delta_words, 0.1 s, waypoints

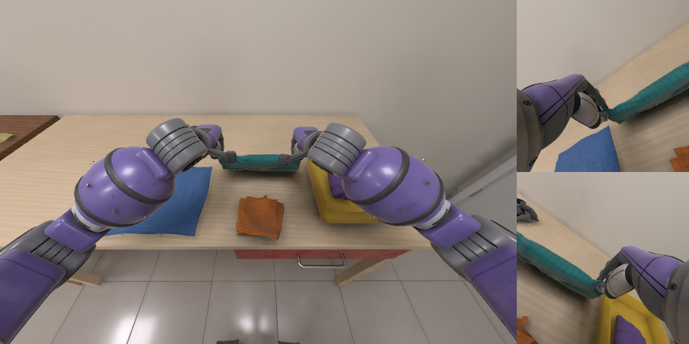R 112 344 375, 0 96 29, -1 -29 96, 0, tips 16 44 122, 21 57 125, 4 54 124, -12 51 121. L -114 337 374, 0 96 28, 0 28 -96, 0, tips 15 -43 121, 20 -58 124, 4 -57 124, -12 -55 122. Base. Head 0 48. Camera 1292, 0 74 67, 100 0 0

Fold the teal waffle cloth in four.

R up 36 tipaway 1t501509497i500492497m500499500r500500500 L left 1 up 39 tipaway 1t501494498i500506498m500501500r500500500 B500500500 E501499
